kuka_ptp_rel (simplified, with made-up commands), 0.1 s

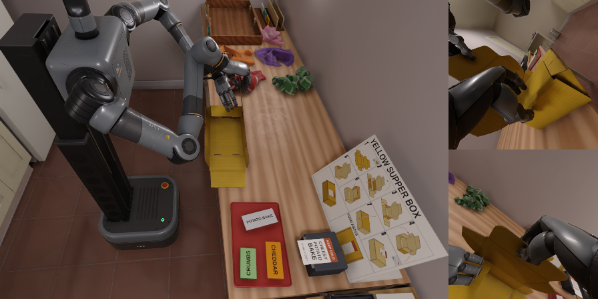R joints 50 18 -53 113 6 -102 68, 546 58 1095, 22 1 -98, 98 1 22, 0, tips 17 38 123, 24 52 123, 6 51 124, -13 50 119. L joints 43 77 -83 107 10 23 24, 517 141 913, 41 -38 -83, -2 90 -43, 48, tips 17 -15 123, 27 -79 124, 6 -79 125, -15 -79 121. Torso joints 709. Base. Camera 368 -780 1743, 10 62 -78, 99 -8 6

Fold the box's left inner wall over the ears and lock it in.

R: PTP_REL {A1 0.10, A2 -0.05, A3 0.06, A4 -0.03, A5 0.06, A6 -0.08, A7 -0.04}
R: GRIP(0.3)
L: PTP_REL {A1 0.12, A2 -0.49, A3 -0.57, A4 -1.80, A5 1.53, A6 3.52, A7 -0.76}
L: GRIP(48.2)
SET_torso({t1 -0.8})
